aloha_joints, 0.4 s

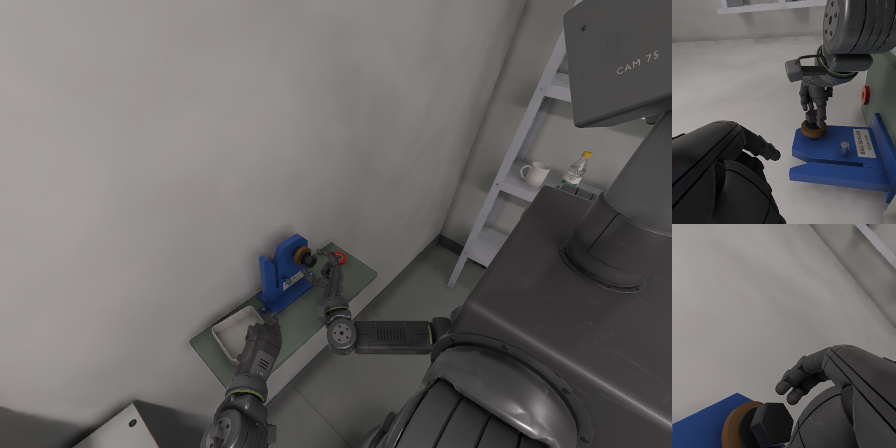R joints 2 -1 -40 82 73 76 -11, 498 -85 139, 100 0 0, 0 -90 43, 50, tips 13 8 104, 20 70 105, 5 70 105, -9 34 55, -18 33 50. L joints -10 56 -28 121 -18 9 12, 426 145 146, 82 -29 -50, 0 86 -50, 60, tips 13 11 103, 13 -89 104, 5 -36 63, -9 -34 55, -18 -32 50. Torso joints 791. Base. Camera 115 326 715, 48 -62 -62, -75 -66 7
[-0.168, 0.977, -0.493, 2.114, -0.316, 0.150, 0.214, 0.75, 0.013, 0.011, 0.103, 0.013, -0.089, 0.104, 0.005, -0.036, 0.063, -0.009, -0.034, 0.055, -0.018, -0.032, 0.050, 0.030, -0.013, -0.696, 1.434, 1.276, 1.335, -0.183, 0.61, 0.013, 0.008, 0.104, 0.020, 0.070, 0.105, 0.005, 0.070, 0.105, -0.009, 0.034, 0.055, -0.018, 0.033, 0.050, 0.791, 0.000, 0.000, 0.000]

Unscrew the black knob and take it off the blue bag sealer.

[-0.169, 0.975, -0.493, 2.112, -0.317, 0.151, 0.212, 0.75, 0.013, 0.010, 0.103, 0.014, -0.089, 0.104, 0.005, -0.036, 0.063, -0.009, -0.034, 0.056, -0.018, -0.032, 0.050, 0.015, -0.036, -0.690, 1.749, 1.941, 1.352, 0.154, 0.54, 0.013, 0.012, 0.104, 0.020, 0.067, 0.105, 0.005, 0.068, 0.105, -0.009, 0.034, 0.055, -0.018, 0.033, 0.049, 0.792, 0.000, 0.000, 0.000]
